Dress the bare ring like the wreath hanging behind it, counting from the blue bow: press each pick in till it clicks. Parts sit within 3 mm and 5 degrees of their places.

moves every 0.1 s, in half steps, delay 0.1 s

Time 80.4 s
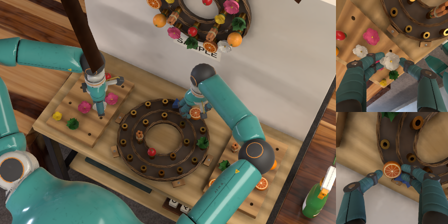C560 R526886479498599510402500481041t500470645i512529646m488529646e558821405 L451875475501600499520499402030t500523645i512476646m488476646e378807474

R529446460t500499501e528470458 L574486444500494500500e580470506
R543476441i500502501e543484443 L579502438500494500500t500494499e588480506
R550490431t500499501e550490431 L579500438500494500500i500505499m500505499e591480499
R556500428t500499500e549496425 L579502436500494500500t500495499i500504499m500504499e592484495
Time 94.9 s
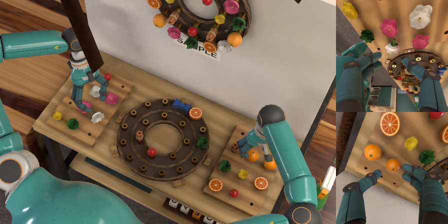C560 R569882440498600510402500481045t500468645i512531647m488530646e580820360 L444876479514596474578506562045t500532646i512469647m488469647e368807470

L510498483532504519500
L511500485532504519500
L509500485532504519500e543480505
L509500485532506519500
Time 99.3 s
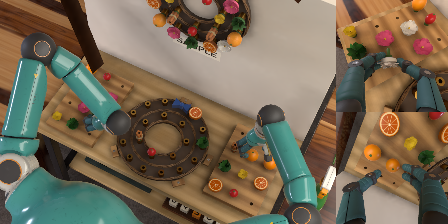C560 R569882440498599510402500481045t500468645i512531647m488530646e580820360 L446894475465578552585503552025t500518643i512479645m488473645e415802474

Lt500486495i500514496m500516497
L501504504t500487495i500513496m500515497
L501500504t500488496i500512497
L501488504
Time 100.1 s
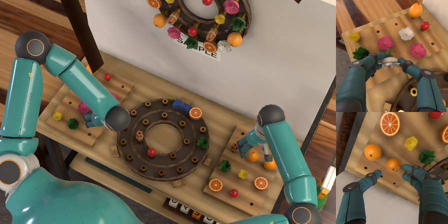C560 R570882440498599510402500481045t500468645i512531647m488530646e580820360 L446884476466578553585501552026t500521645i512480646m488474646e410797472

L500472500t500496498i500503499m500506498
Lt500496499m500505499
Li500502500
Lt500494499i500503500m500505499
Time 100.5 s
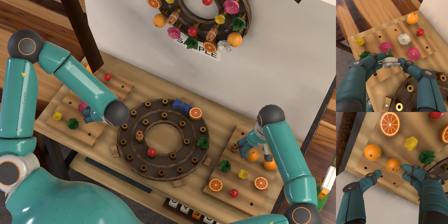C560 R570882440498600510402500481045t500468645i512531647m488530646e580820360 L446881476466578553585501552027t500522645i512480646m488475646e408795471

hold
L500496500t500493498i500504499m500506499
L500470500t500494498e487480489
L504448499498502499500t500495499i500503499m500505499e475470482
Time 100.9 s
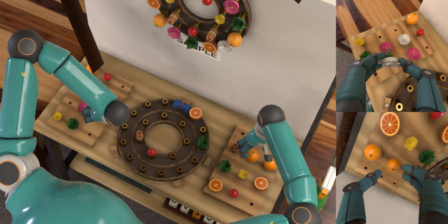C560 R570882440498600510402500481045t500468645i512531647m488530646e580820360 L446878476466578553585502552027t500521645i512480646m488474647e407794470

L520460489486504495500t500496499i500502499
L536484478473508492500m500504499
L543498474469510492500t500497499i500501500
L545500474468510490500
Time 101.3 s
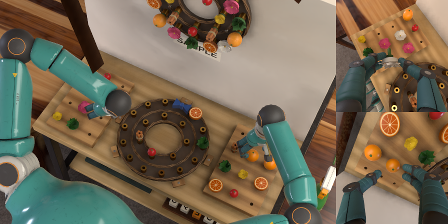C560 R569882440498600510402500481045t500468645i512531647m488530646e581820360 L453873472473587541588505547027t500522645i512480646m488474647e404792469

L544500472466512490500
L544498472466512490500
L545498474468510490500e502512508
L545500474466510490500e504514509
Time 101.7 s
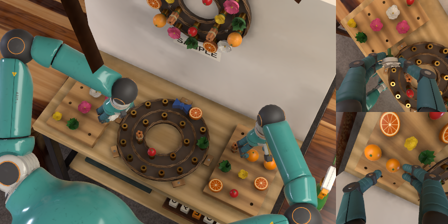C560 R569882440498600510402500481045t500468645i512531647m488530646e581820360 L463873465483596520592508538028t500522645i512480647m488474647e404795471

L544500472466512488500e507518511
L545500474468512488500
L545502474468510490500
L545502474466510490500
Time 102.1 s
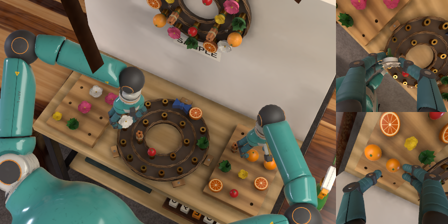C560 R569882440498600510402500481045t500468645i512531647m488530646e580820360 L473873459492600497596508528028t500522645i512480647m488474647e406800474

L545500474466510490500
L544500472466510490500m500503500
L544502472466512490500
L545502474468512490500m500503499
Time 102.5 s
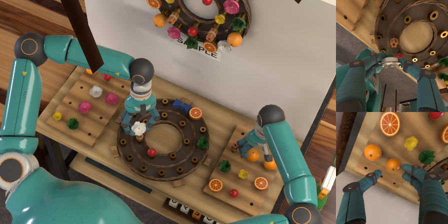C560 R569882440498600510402500481045t500468645i512531647m488530646e580820360 L483873453498596472598507518028t500522645i512480647m488474647e411807477

L545502474468510490500
L544502472466510490500e529538509
L544502472466510490500e534536506
L547502473468510490500
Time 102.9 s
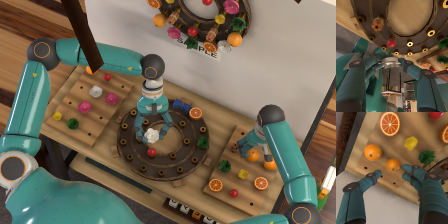C560 R569882440498600510402500481045t500468645i512531647m488530646e580820360 L493873446503586450600502509028t500522645i512479647m488474646e418815479

L547502473468510490500t500496499
L544502472466512490500m500504500
L544502472466512488500
L546504472466510490500
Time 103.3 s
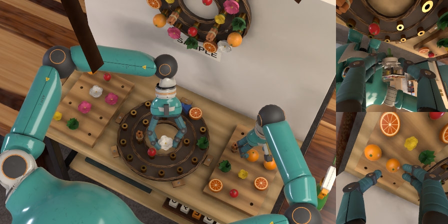C560 R569882440498600510402500481045t500468645i512531647m488530646e580820360 L504873440504571430600495501028t500521645i512479647m488474647e427826480

L546504472468510490500m500504499
L542506473471510491500t500497499
L527526477482506494500t500498499i500501500
L510550481493502498500m500503499
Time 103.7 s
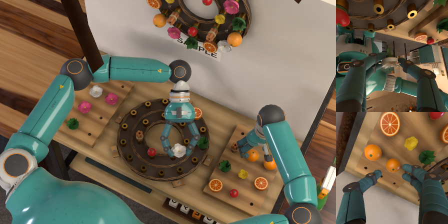C560 R570883440498600510402500481045t500468645i512531647m488530646e580820360 L512875434503556417599489496028t500522645i512479647m488474647e437837477

L502560483t500497499
L500558484
L499534488t500496499
L499512496m500504499
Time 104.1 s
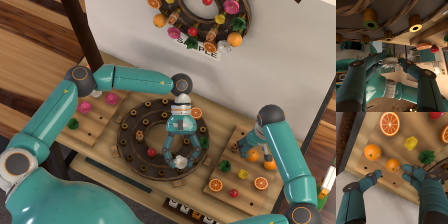C560 R570883440498600510402500481045t500468645i512531647m488530646e580820360 L512886431503555416599488496028t500522645i512479647m488474647e437844477

Li500502499
hold
hold
L499508504501500498500
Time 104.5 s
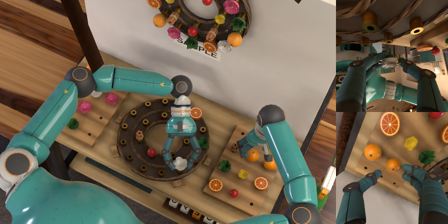C560 R569882440498600510402500481045t500468645i512531647m488530646e580820360 L512886431503555417599488496028t500522645i512480646m488474647e437844477

L498516509503500495500e495500503
L500516506501500496500t500495499e492502502
L500512502e498504500
L500510500
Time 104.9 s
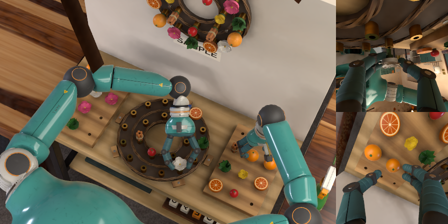C560 R569882440498599510402500481045t500468645i512531647m488530646e580820360 L512889432505556417599486496027t500521645i512480646m488474647e436844477

L500510500i500502500
L500508500
L500510500t500497499
L500508500i500501500
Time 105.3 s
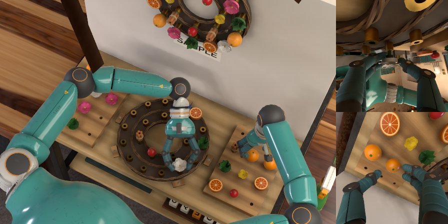C560 R569882440498600510402500481045t500468645i512531647m488530646e580820360 L512891432504556417599486496027t500521645i512479647m488474647e437846477

L500506500t500498499
Lm500503499
Lt500497499
hold
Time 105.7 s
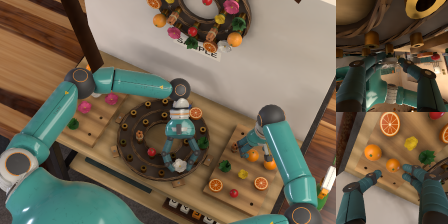C560 R569882440498600510402500481045t500468645i512531647m488530646e580820360 L512892432504556417599486496028t500522645i512479647m488474646e437846477

Lt500496499i500502500m500504500
Lt500497499m500503500
Lt500499500i500501500m500501500
L500502500t500501500i500499500m500499500
L498504499t500503500i500497500m500498500
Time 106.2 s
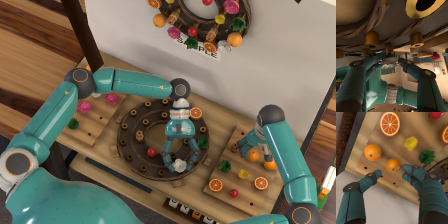C560 R569882440498600510402500481045t500468645i512531647m488530646e580820360 L512892432504556417599486496028t500522645i512479647m488474647e437846477

L498506499t500504500i500496500m500496500
L498506500t500505500i500495500m500495500
L498504500t500509500i500489499m500492499
L497500503m500496499
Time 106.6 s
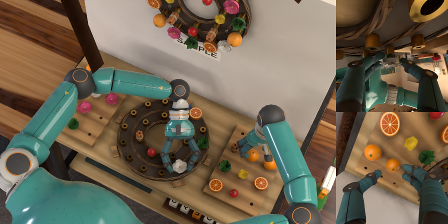C560 R569882440498600510402500481045t500468645i512531647m488530646e580820360 L512893432504556417599486496037t500527645i512475647m488470647e436847477

L498496507i500493500m500499500
L501490510t500503500
L501482512502500500500
L500482506515500500500
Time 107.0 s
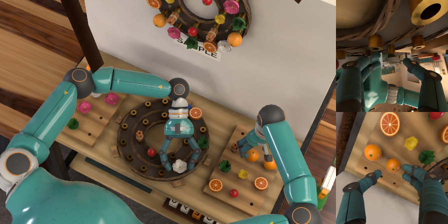C560 R569882440498600510402500481045t500468645i512531647m488530646e580820360 L511892433504556417599486496050t500534645i512467647m488467647e436845477

L500488498529500501500
L500490494537500501500
L500490494537500501500
L500492494537502501500
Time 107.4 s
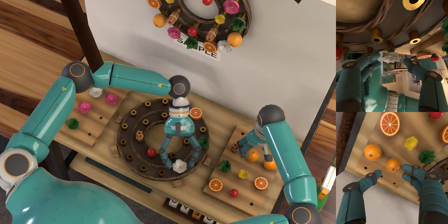C560 R569882440498600510402500481045t500468645i512531647m488530646e580820360 L511889433504572431599488493050t500534645i512466647m488467647e436834477

L502492493537502501500
L502490493537500501500
L500492494535500501500
L500492494535502501500
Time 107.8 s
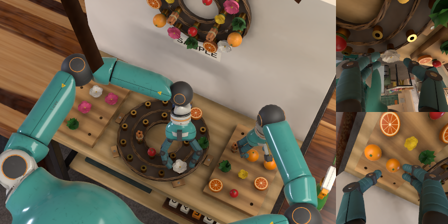C560 R570882440498600510402500481045t500468645i512531647m488530646e581820360 L512888433503589454599491489050t500534645i512466647m488467647e439821473

L500492494537502501500e520436466
L500490494537502501500
L500490494537500501500
L502492493537500501500
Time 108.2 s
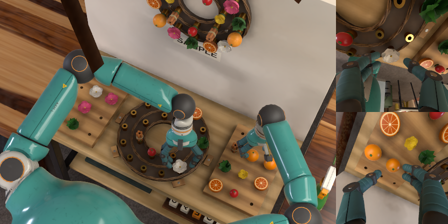C560 R569882440498600510402500481045t500468645i512531647m488530646e580820360 L512886432501598480599496486050t500534645i512466647m488467647e444808465

L502494493533502500500
L501496496521502501500
L500498500508500500500
hold
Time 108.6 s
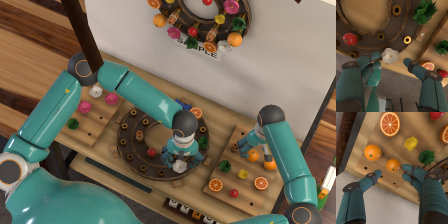C560 R570882440498600510402500481045t500468645i512531647m488530646e580820360 L512885431501600499599499485050t500534645i512466647m488467647e447803459

hold
L498510500498500500500t500497501i500504500m500503500
L498522500499498502500t500495499i500505499m500505499
L498526500t500497500i500504500m500503500
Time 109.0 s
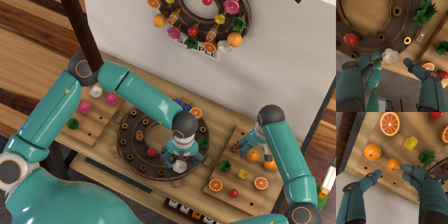C560 R569882440498600510402500481045t500468645i512531647m488530646e580820360 L512886431500600499599499485048t500533646i512468647m488468647e447804460

L500522500t500495499i500504499m500504499
L500514500t500486497i500511498m500511498
L500508500t500496500i500505500m500505500
Lt500497501i500504501m500503501
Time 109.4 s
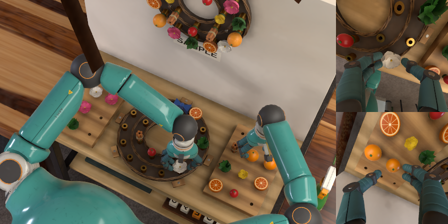C560 R569882440498600510402500481045t500468645i512531647m488530646e580820360 L512890431500600499599500486032t500524644i512475646m488475646e448805460

L500502500t500496500i500503500m500503500
L500506500t500483494i500512496m500513496
L500512500t500473488i500520492m500521492
L500516500t500473488
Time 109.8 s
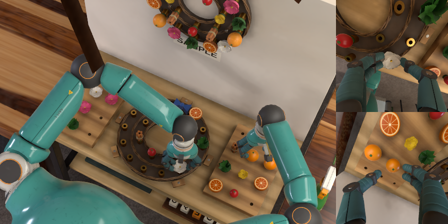C560 R569882440498599510402500481045t500468645i512531647m488530646e580820360 L512891431500600499599500486029t500523644i512477646m488476646e449806460

L498520500t500473488i500521493m500522492
L498520500
Lt500473488i500522493m500522493
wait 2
R500510502500498500500 L498508500
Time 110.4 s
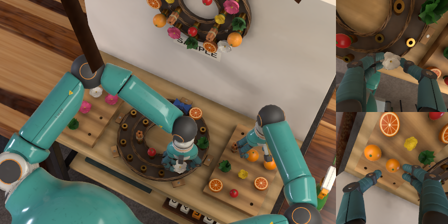C560 R569882440498600510402500481045t500468645i512531647m488530646e580820360 L512891431500600499599500486028t500522644i512478645m488477645e449806460

R501520504 L500502500t500479492i500517495m500517495
R500528502 L500500500t500492498i500506499m500506499
R498530500t500504500i500496500m500497500 L500498498t500501500i500499500m500499500
R500526500t500505500i500495500m500496500 L500494498t500502500i500498500m500498500
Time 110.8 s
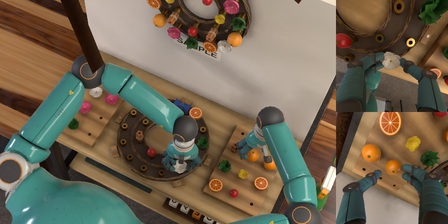C560 R569887440498600510402500480045t500468645i512531647m488530646e581822361 L512891431500600499599500486030t500523644i512477646m488476646e449806460

R500518500i500495500 L500484500t500502500i500497500m500497500
R500510500t500504500i500496500m500496500 L500452500
R500506500m500499500 L496428501500502500500t500503500i500497500m500497500
R500504500t500510497i500492498m500493499 L480436509500510500500t500504500i500496500m500497500e468464502
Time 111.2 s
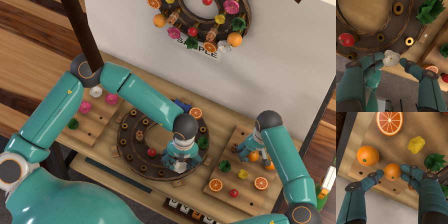C560 R569891440498600510402500480035t500473645i512525647m488526646e581823361 L512884431500600499599500485035t500525644i512474646m488473646e446802459

Rt500502499i500498499m500499500 L459458519500518500500t500505500
R500500500498500500500t500505499i500495499m500496500 L441480528500522500500t500504500i500497500m500498500
Rt500507498i500493498m500495499 L430494533500524500500t500503501
Rt500508498 L425500536500526500500
